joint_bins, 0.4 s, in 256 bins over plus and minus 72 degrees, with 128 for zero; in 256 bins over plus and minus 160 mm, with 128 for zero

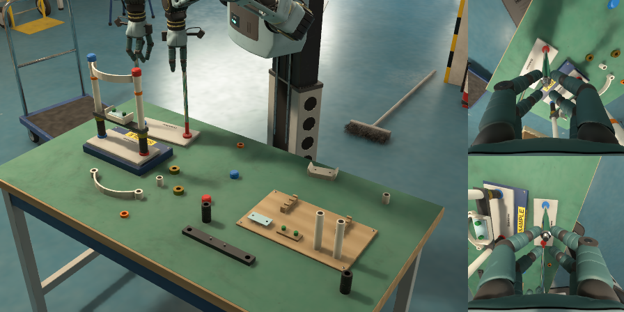R joints 102 51 -98 114 97 -89 -155, 429 -177 1027, 0 0 -100, -80 -60 0, 11, tips 18 -14 131, 19 13 131, -19 12 131, -19 -12 131. L joints 126 7 -115 108 -59 64 149, 348 -34 1027, 0 0 -100, 45 89 0, 11, tips 18 14 131, 19 -14 131, -19 -13 130, -19 13 130. Torso joints 729. Base. Camera 1052 1641 1787, -41 -75 -52, -88 48 0

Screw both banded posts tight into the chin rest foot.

131 125 125 122 130 130 202 0 128 139 123 128 112 120 128 113 121 128 144 120 118 129 138 129 119 136 60 0 128 120 124 128 139 122 128 139 124 128 117 123 127 128 128 128
